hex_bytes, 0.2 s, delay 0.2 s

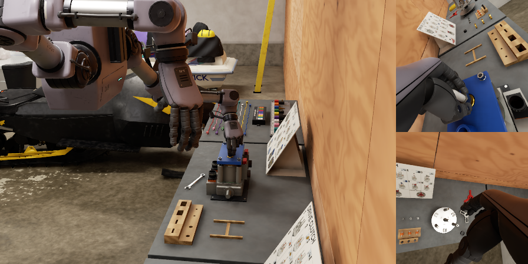R -56 302 895, -36 89 29, 61 46 -64, 96, tips 15 -12 123, 26 105 124, 5 106 125, -16 106 122, -40 102 103. L 124 757 1860, 1 100 0, -13 0 99, 15, tips 16 -32 124, 22 -63 125, 5 -62 125, -12 -43 55, -28 -40 51. Base. Camera 1753, -1 33 94, 100 2 0

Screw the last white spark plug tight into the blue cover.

8008008008008008000008008008008008008008008008008008008008008008007F480680580B7FA65FCEF80080E8058008008008007F3801800800800800800800800800800
